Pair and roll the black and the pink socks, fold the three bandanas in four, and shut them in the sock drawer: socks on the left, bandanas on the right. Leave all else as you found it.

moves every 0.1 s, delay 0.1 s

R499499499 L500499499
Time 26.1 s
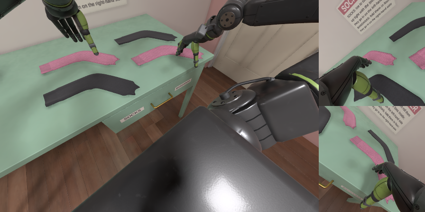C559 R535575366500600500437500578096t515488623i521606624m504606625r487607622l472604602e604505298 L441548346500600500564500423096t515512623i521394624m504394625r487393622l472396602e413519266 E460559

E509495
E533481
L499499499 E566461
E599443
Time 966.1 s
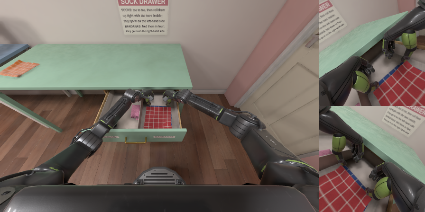C552 R515645378478597509470485594030t514524624i521569625m504570625r487570622l473572609e586589297 L487644379522597509469516406030t515476625i521431626m504431625r487430621l473428609e428606287 E500552

R501486490t501499500i500501500 L499486491501500499500i500499499m500499500
R501486490 L499486491
R501486491501500500500 L499486491t500501500i500499500
R501489493 L499489493
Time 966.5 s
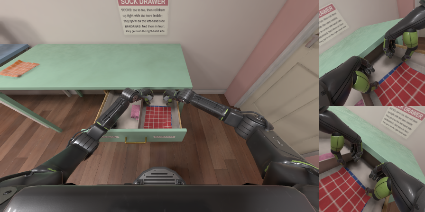C552 R516639375477597510470484594031t515524624i521570625m504570625r487570622l473572609e591588296 L487639375523597510469517406031t515476625i521431625m504430625r487430621l473428609e425606285 E500552

R500493495 L499493495501500500500
R500496498 L500496497
hold
hold
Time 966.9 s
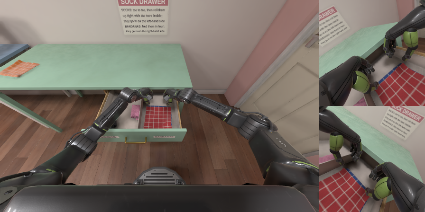C552 R516636373477597511471483594032t515523624i521570625m504570625r487570622l473572609e592587295 L487636373523597511469518406032t515477625i521430625m504430625r487430621l473428609e423607284 E500552

hold
R500494497m500501500r500501500l500501500 L499494497r500499500l500499500
R501488494t500499500i500501500 L499488494t500501500i500499500m500499500r500498500
R502480490m500501500r500501500l500501500 L498480490l500499500
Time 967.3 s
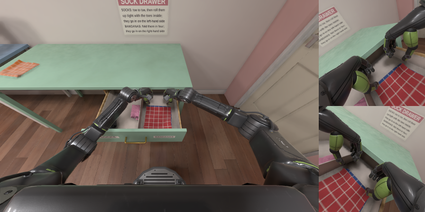C552 R516634372477597510470483594032t515523624i521570625m504570625r487571622l473573609e593587295 L486634372523597511469518406032t515477625i521430625m504430625r487429621l473427609e423606284 E500552

R502473487t500498500i500502500m500502500r500502500l500502500 L497473488499499500500t500502500i500498500m500498500r500498500l500498500
R503469488500501500500 L496469489
R503469492t500498500i500502500m500502500r500502500l500502500e508486503 L497468492t500502500i500498500m500498500r500498500l500497500
R502469497499501500500t500498500e505483506 L498468496499500500500
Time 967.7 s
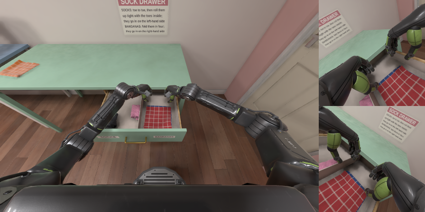C552 R517623368477597511472482594036t515522624i521572625m504572625r487573622l473575609e597584294 L485623368523597510471517406035t515478625i521428625m504428625r487427621l473425609e420605285 E500552

R501468501498500499500t500497500i500502500m500502500r500502500l500502500 L499468501498499500500t500503500i500498500m500498500r500498500l500498500
R501468504498500499500t500498500 L499468505498499500500
R500469505498501499500t500498500i500502500m500502500r500502500l500502500 L499469505498500501500i500498500m500498500l500499500
R500476504 L499476504r500499500l500499500
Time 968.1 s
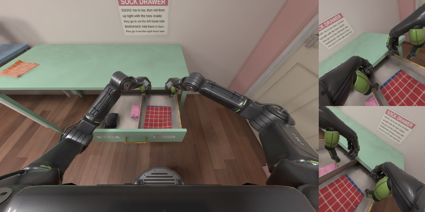C552 R518610369478597509472485595040t515519624i521574625m504574625r487575622l473577609e598577297 L485610369523597508471515405040t515481625i521426626m504426625r487425622l473423609e420600290 E500552

R500483503 L500484502499499500500
R500491501 L500491500
L500496499500500500500
hold
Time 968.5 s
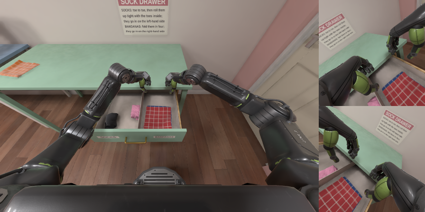C552 R518604370478597508473486595042t515519624i521575625m504575625r487576622l473577609e598574299 L485604370522597507472513405041t515481625i521425626m504425625r487424622l473423609e422596294 E500552

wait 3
B500501500
B500503500
L499499499 B501507500
B502512500
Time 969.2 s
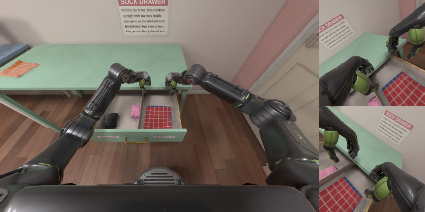C552 R518604370478597508473486595042t515519624i521575625m504575625r487576622l473577609e597574299 L484604370522597507472513405041t515481625i521425626m504425625r487424622l473423609e421596294 E500552

B502516500
B502519500
B502522500
B503526500
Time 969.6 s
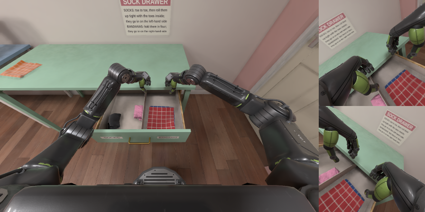C552 R518604370478597508473486595042t515518624i521575625m504575625r487576622l473577609e597574299 L484604370522597507472513405041t515481625i521425626m504425625r487424622l473423609e421596294 E500552

B503530500
B504534500
B504537500
B505540500
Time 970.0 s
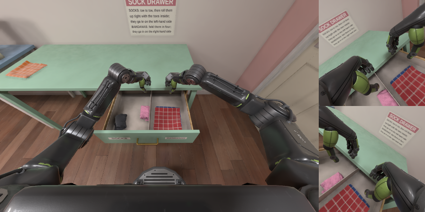C552 R518604370478597508473486595042t515518624i521575625m504575625r487576622l473577609e597574300 L484604370522597507472513405041t515481625i521425626m504425625r487424622l473423609e421596294 E500552

B505543500
B505547500
B506550499
B506552499
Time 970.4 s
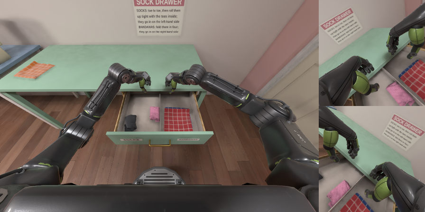C552 R518604370478597508473486595042t515518624i521575625m504575625r487576622l473577609e597574299 L484604370522597507472513405041t515481625i521425626m504425625r487424622l473423609e421596294 E500552

B506554500
B506557500
B507560500
B507562500
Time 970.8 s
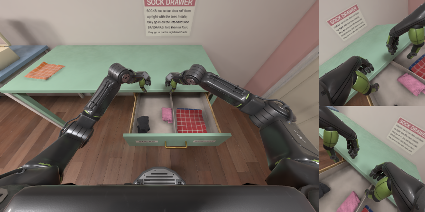C552 R518604370478597508473486595042t515518624i521575625m504575625r487576622l473577609e597574300 L484604370522597507472513405041t515481625i521425626m504425625r487424622l473423609e421596294 E500552

B507563500
B507565500
B508567500
B508569500
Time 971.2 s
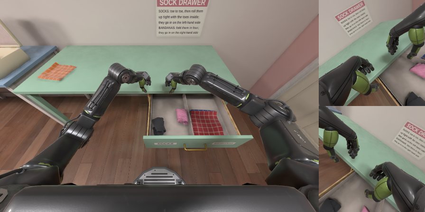C552 R518604370478597508473486595042t515518624i521575625m504575625r487576622l473577609e597574299 L484604370522597507472513405041t515481625i521425626m504425625r487424622l473423609e421596294 E500552

B508569500
B508571499
B508571499
B508572500
